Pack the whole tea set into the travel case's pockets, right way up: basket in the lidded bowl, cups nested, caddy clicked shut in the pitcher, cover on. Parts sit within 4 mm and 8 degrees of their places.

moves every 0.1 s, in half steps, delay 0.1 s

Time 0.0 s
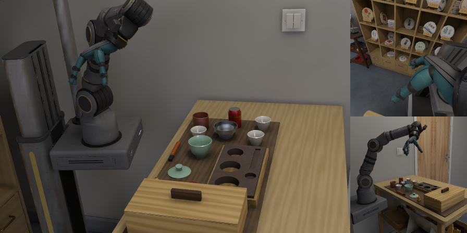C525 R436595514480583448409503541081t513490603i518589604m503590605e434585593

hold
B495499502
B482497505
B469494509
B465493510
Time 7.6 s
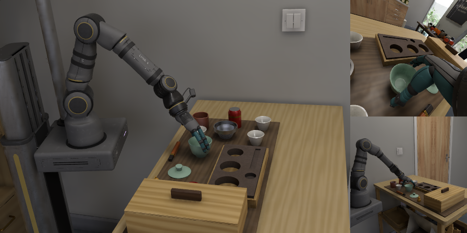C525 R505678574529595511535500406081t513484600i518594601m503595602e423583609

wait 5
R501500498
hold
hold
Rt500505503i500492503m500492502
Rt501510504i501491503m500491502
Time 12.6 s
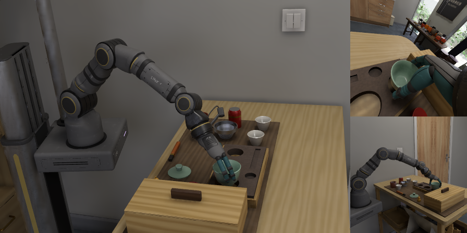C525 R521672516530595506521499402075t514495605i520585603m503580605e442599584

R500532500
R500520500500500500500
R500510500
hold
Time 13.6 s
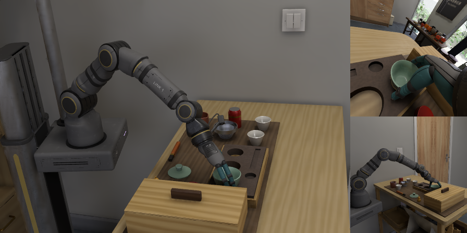C525 R521677517530595505521499402080t515492604i520588603m503581605e444601585

Rt499500500i500501500m500503500
Rt499497499i500505500m500507500
Rt498491496i498507499m500510499
Rt498490495i497504499
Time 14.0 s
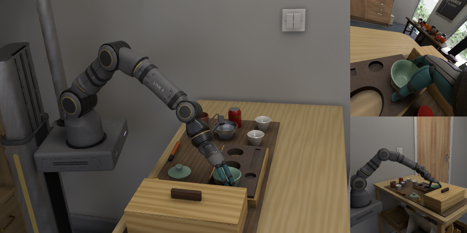C525 R521677517530595505521499402081t515490604i520593602m503586606e444601585

Rt499495497i497500500m501504499
Rt500501500i498498501
Rt501504502i499496501
Ri500496502
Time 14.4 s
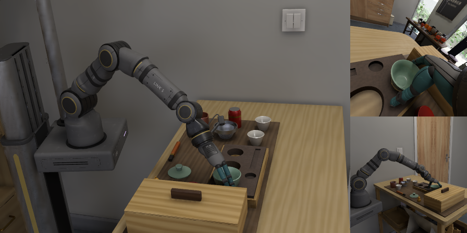C525 R521678517530595505521499402081t513484601i517595602m503592604e444601585

Ri500496501
Rt499501501
hold
Ri501499500
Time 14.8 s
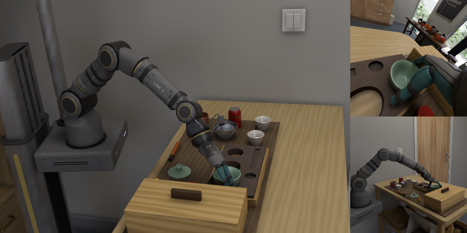C525 R521678517530595505521499402081t513486602i517590603m504592604e444601585

R500490500t500495497i501506497m500506497
R500470500m500506496
R502446512500496500500i500506497
R504426532499492502500
R506428563499486502500
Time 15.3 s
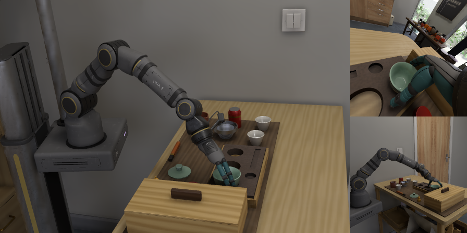C525 R521674517530595505521499402081t513482600i518596600m504597601e443600585

R510448597498484504500
R512472622498482504500
R515492636500480504500
R516500639500478504500
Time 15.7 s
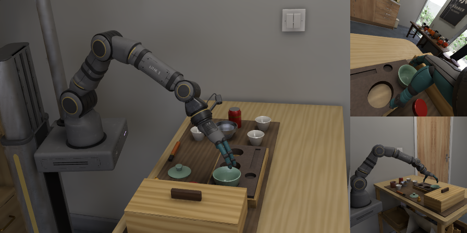C525 R522665530528596507529498404081t513482599i518597600m504598601e438593592

R516504641500476506500
R516506641500474506500
R515506642498474506500
R516506641498476504500
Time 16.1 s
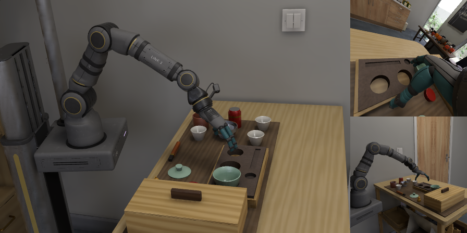C525 R525665552524597509541499409081t513482599i518597600m504598601e435589601

R516506641498476504500e484490533
R516506641498478504500
R514506640498480504500
R514508640498482504500
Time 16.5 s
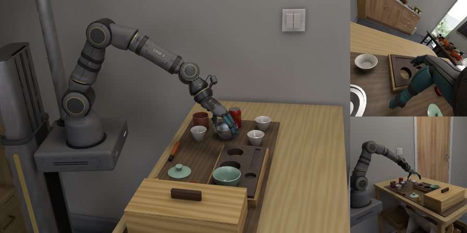C525 R527666575521597511553498415081t513482599i518597600m504598601e432587607

R513512635498486504500
R512520613501490503500
R508526579
R505526545
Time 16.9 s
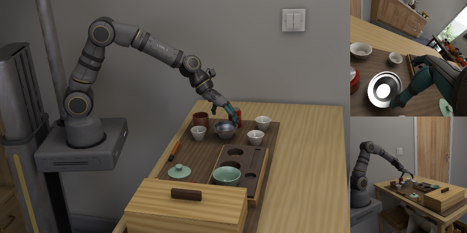C525 R529668597518598512560499420081t513482599i518597600m504598601e433588612

R502520522
R502512512500500500500
hold
hold
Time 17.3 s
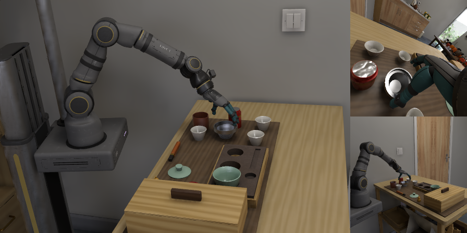C525 R529672603518598512560499420081t513482599i518597600m504598601e434589614

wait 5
R499500497
hold
hold
hold
R500516496
R500534496
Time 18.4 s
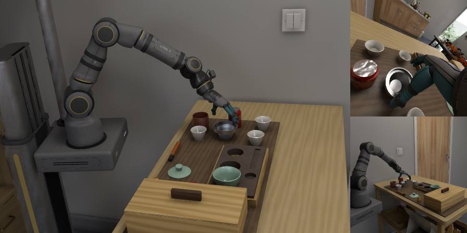C525 R529672603518598512560499420081t513482599i518597600m504598601e434589615

R500548496
R501550498
R500538500
hold
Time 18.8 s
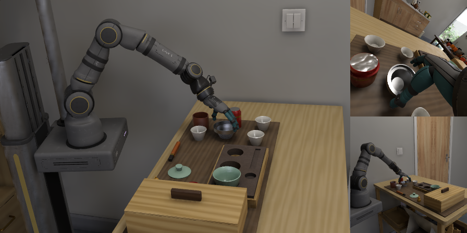C525 R529678603518598512560499420081t513482599i518597600m504598601e437591616

hold
hold
hold
Rt495500500i500497502m500497503
Rt496507503i500492503m500491502
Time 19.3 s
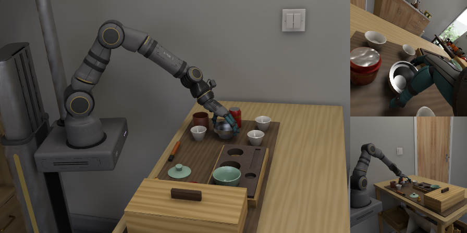C525 R529681603518598512560499420081t513482599i518597600m504598601e438591617

Rt497512505i501492503m499491502
Rt500508503i501491503m499491502
Rt501511503i501491502m500491501
Rt502510502i500491502m500492501
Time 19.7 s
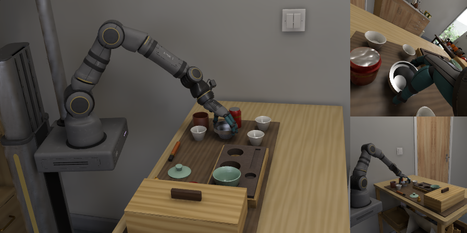C525 R529681603518598512560499420081t509490603i519589603m503588603e438591617

Rt502515503i500491502m500491501
Rt502518502i500491501m500491500
Rt503518502
Rt502517502
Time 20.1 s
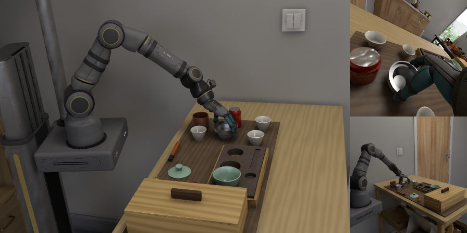C525 R529681603518598512560499420080t511493604i519586604m503584604e438591617

Rt501516502i499491502
Rt499516502i499491502m501491500
hold
hold
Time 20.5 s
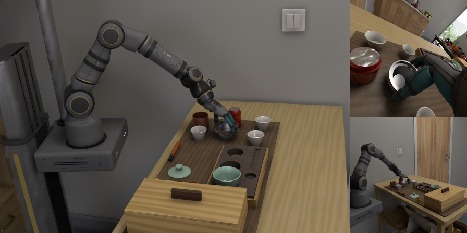C525 R529681603518598512560499420080t513494604i519586603m503585604e438591617

R500482496
R499464487500504500500
R497444460500508500500
R494438430500512500500
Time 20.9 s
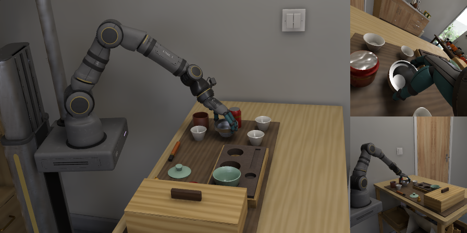C525 R529678602518598512560499420080t512494604i519586603m503585604e437591616

R491444401500516500500
R489456381500518500500
R487466369500520500500
R487472365500522500500
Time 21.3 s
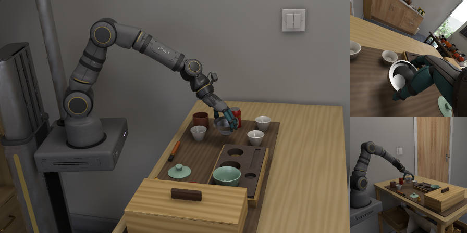C525 R528669587519598510553499415080t512494604i519586603m503585604e434588611

R487474363500524500500
R487476363500524500500
R487478363500524500500
R487478365500522500500
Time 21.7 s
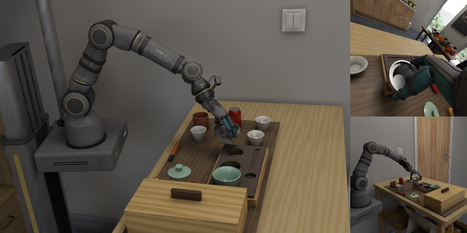C525 R526665565520598508541499409080t512494604i519586603m503585604e434589606

R487478365498522499500
R487478363498522499500
R487478363498520499500
R487478363500518500500
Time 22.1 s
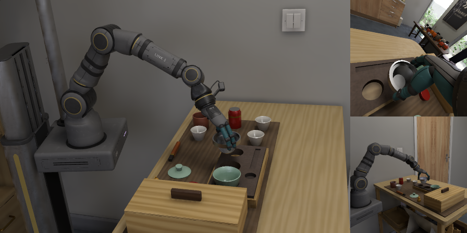C525 R524662543521598505530499404080t512494604i519586603m503585604e437591599

R486484367500514500500
R486492375500512500500
R491506406
R493516439
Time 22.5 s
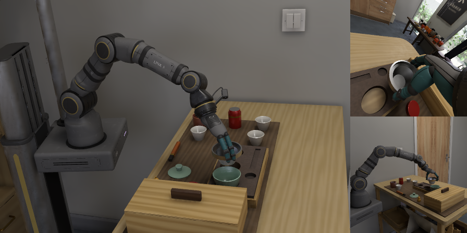C525 R522660522521598504522499402080t512494604i519586603m503585604e441596590

R498518469
R498514484
hold
hold
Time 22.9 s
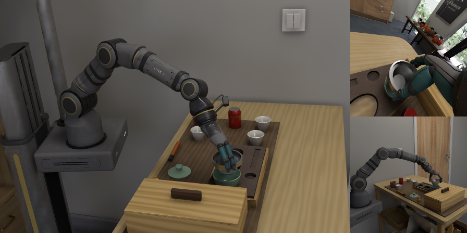C525 R522662516521598504521499402080t512494604i519586603m503585604e443599586

hold
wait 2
R497510501497500503500e499500497
R495524502494500504500
R495538502494500504500
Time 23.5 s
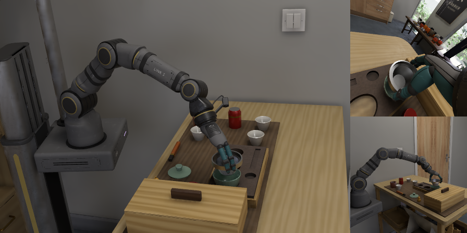C525 R521663516521598503521499402080t512494604i519586603m503585604e443600586

R497544501
R499544502
R500538500
R500524500
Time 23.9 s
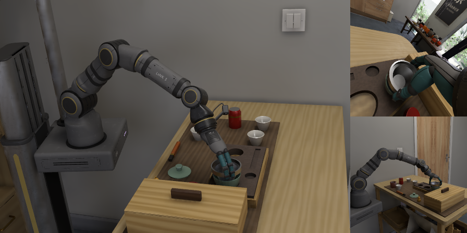C525 R521669516519598501521497402080t512494604i519586603m503585604e444601586

hold
hold
hold
hold
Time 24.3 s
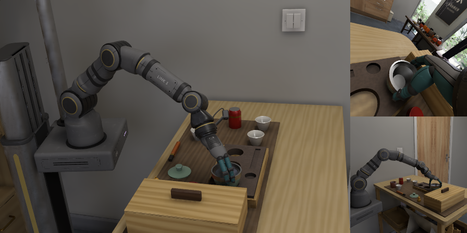C525 R521672516519598501521497402080t512494604i519586603m503585604e445602586

hold
Rt500508501i500495501m500495500
Rt499500500i500500501m500499500
Rt500499500i500501500m500501500
Rt500498500i500501500m500501500
Rt500498500i500501500m500502500
Rt500498500i500502500m500503500
Rt500494498i499507498m500507500
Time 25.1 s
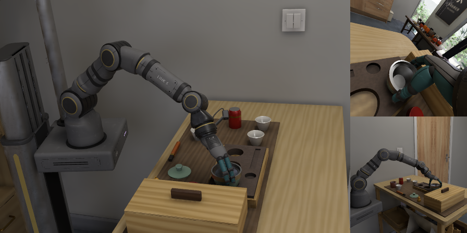C525 R521672516519598501521497402081t512490603i520590603m503587604e445602586

Rt500488494i499509496m501511497
Rt501485491i499509494m501511495
Rt500492495i499505496
Rt500499498
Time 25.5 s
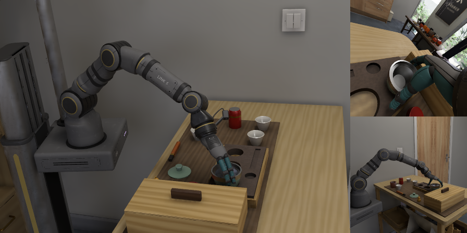C525 R521672516519598501521497402081t513477597i519599599m503599600e445602586

hold
Rt500502500
hold
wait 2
R500478500t500504503i500495504m500494504
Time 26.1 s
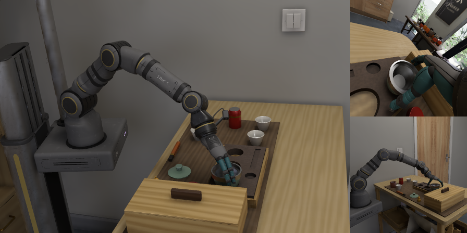C525 R521672516519598501521497402081t513479597i518600597m504601599e445602586

R495460507t500510506i500489506m500488506
R471452529502502496500t500511506i500487507m500487506
R440460555506504492500i500486505m500488503
R415482580506504490500t500507502i500489502m500489501
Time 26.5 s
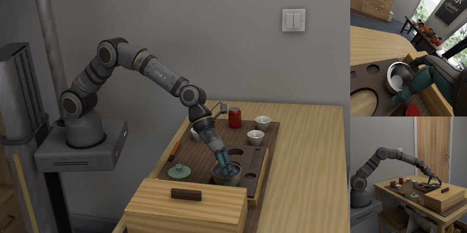C525 R519667518520598501520497402081t512488602i518590604m504589605e443599587

R401502593506504490500t500510502i500491501m500488500
R395520597506504490500t500509501i500490500m500488500
R394530599506504492500t500505500i500488500m500488500
R397538598505502493500t500506500i500489500m500493500
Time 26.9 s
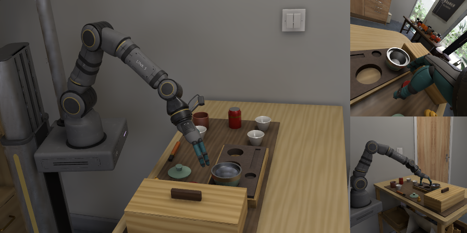C525 R503667532527596503518498402065t512498605i518576606m504575605e430587597

R404542592504502495500t500510500i500496500m500495500
R425544571m500499500
R452542547t500505501i500497500m500497500
R474532526t500501500i500498500
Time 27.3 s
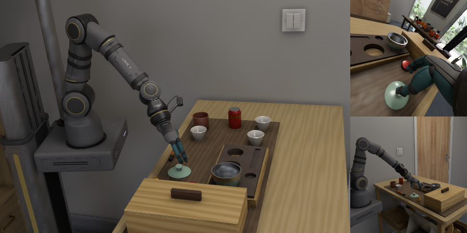C525 R489673546530595504517499401049t512507605i518569606m504569605e417582604

R488522514502500501500t500504500
Rt500502500
Rt500503500
Rt500504500i500496500m500498500
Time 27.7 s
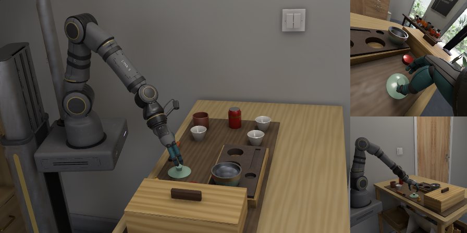C525 R487676548530595505517500401045t512510605i518567606m504567605e416582605

Rt501510499i500492499m500496499
Rt500501500i500499500m499500500
Ri500503500m500502500
hold
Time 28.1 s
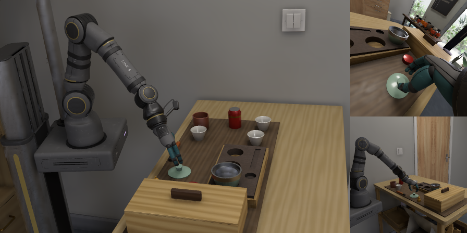C525 R487677549530595505517500401037t513515605i518563605m503565605e416582605

hold
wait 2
R500514500
R500528500
R500540500
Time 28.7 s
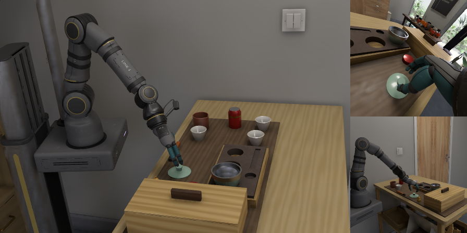C525 R487677549530595505517500401042t512512605i518566605m504567605e417582605

R503540499
R503530499
hold
R500506500
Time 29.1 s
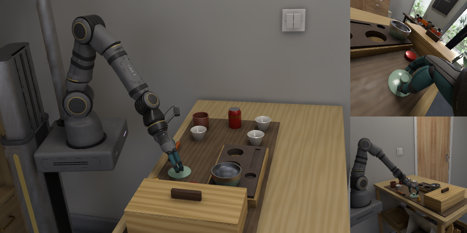C525 R487683549529595505517500401042t512512605i518566605m504567605e423583606

hold
hold
hold
Rt500506500i500495500m500495500
hold
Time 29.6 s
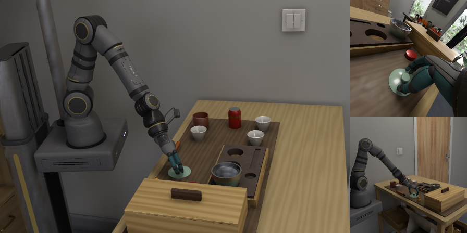C525 R487684549529595505517500401042t512512605i518566605m504567605e423584606

Rt500506500i500495500m500495500
Rt500506500i500495500m500495500
Rt500505500i500495500m500495500
Rt500505500i500495500m500495500
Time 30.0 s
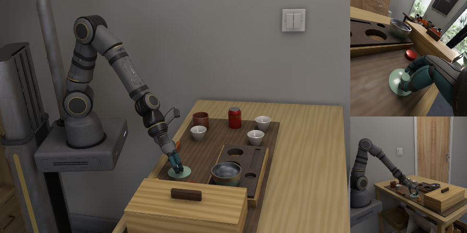C525 R487684549529595505517500401030t513519605i518560605m504561605e423584606

Rt500506499i500494500m500495500
Ri500494500m500495500
Rt500505500i500494500m500495500
Rt500499500i500499500m500495500
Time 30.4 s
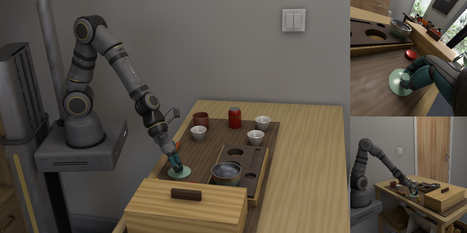C525 R487684549529595505517500401018t513524605i518554606m504555605e423584606

Rm500495500
Rt500505499i499495499m500500499
Rt501512497i499491498m500500499
Rt501515496i499491497m500499499
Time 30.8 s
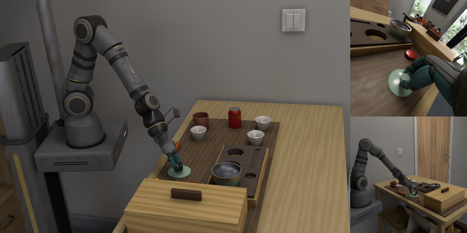C525 R487684549529595505517500401017t512523605i518553606m504551605e423584606

R501490498t501513496
R503472497t502512497i500491497m500497499
R512450487
R529430473500502500500i500490497
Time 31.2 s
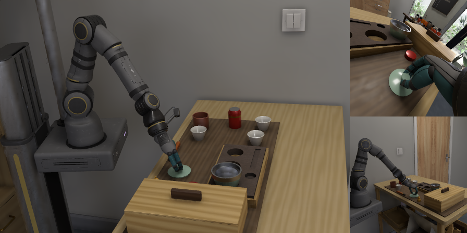C525 R487682549530595505517500401015t512526604i518553606m504552605e422583606

R547420454t502512497
R567420437500504500500
R580428427t502513496i499490497m500496499
R587438419t502514496i499489497
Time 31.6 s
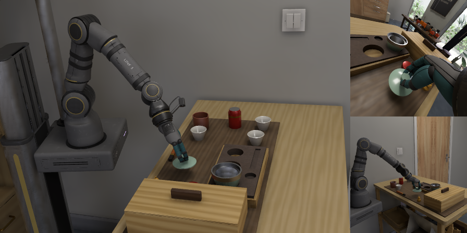C525 R493671542530595504515499401014t512525605i519552606m504552605e420583604

R591444416500502500500t503515495i499488496m500496498
R593446415501502498500t503516495
R591454414501502498500
R591468416501502498500i498488496
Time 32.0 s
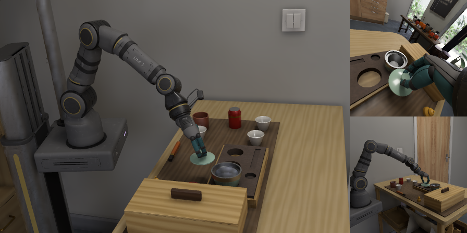C525 R507661529529596504514500401014t512526605i519552606m503551605e430587598

R575490429
R552512452
R527522472
R513520488
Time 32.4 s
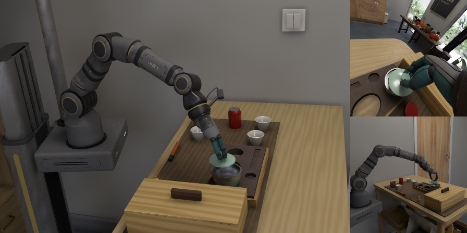C525 R520658518529595504513501401014t512526605i518552606m503551605e440596589

R505514493
hold
hold
R500500500
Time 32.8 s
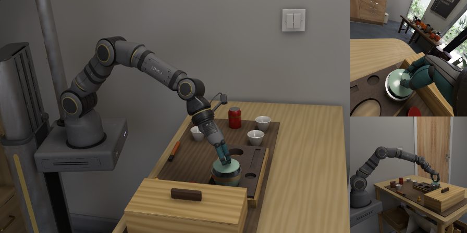C525 R521661516530595504513500401014t512526605i518552606m503551605e442598588

hold
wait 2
R498510499501500498500
R498522499500500494500
R498532499
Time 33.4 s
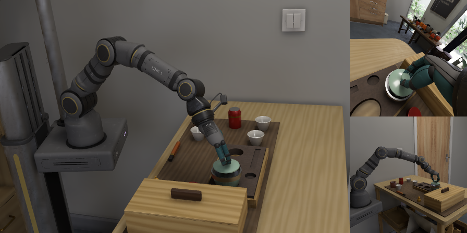C525 R521661516530595504513500401014t512526605i518552606m503551605e442598588

R498532499
R500522500501500498500
hold
hold
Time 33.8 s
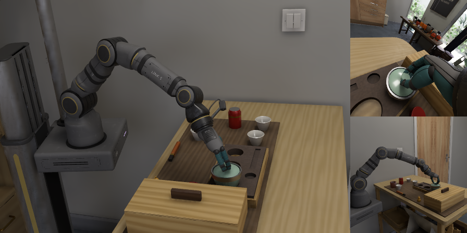C525 R521666516533594504513500401014t512526605i518552606m503551605e442599587

hold
hold
Rt501508498i500493498m500499500
Rt500501500i500499500m500500501
Rt500499500i500501500m500501500
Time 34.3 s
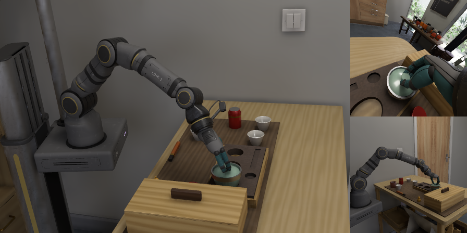C525 R521666516533594504513500401014t512525605i518552606m503552605e443599587

R500500500t500499500i500502500m500502500
Rt500498499i500502499m500502499
Rt500498500i500503500m500503500
Rt500492500i500509500m500508500
Rt501491500i500510500m500510501
hold
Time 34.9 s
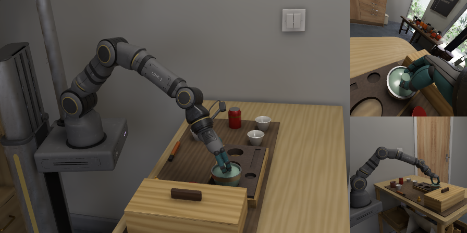C525 R521666516533594504513500401023t512521605i518558606m503556605e443599587

Ri500503499
Rm500502500
hold
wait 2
R501480503t500498500i500503500m500503500
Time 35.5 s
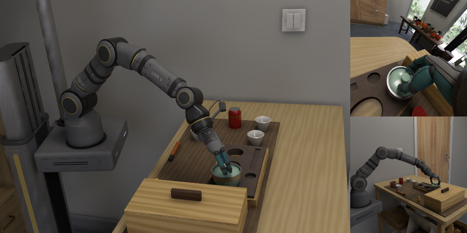C525 R521666516533594504513500401038t513514604i518565605m503564605e443599587

R503462508500498500500t500492500i500508500m500508500
R518452535499490502500t500487500i500513500m500513500
R533456568500484504500t500483500i500516500m500516500
R547474597500478506500
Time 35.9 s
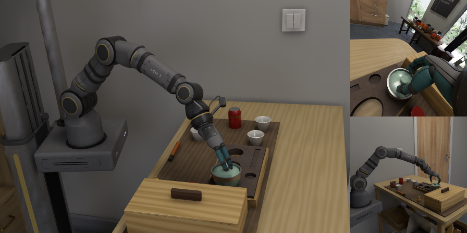C525 R522662517533594505514500401052t513507605i518572605m503572606e441597588

R553492613500478506500e502488533
R556508621498476506500e507494535
R559516624498476506500e512498535
R560522627498474506500
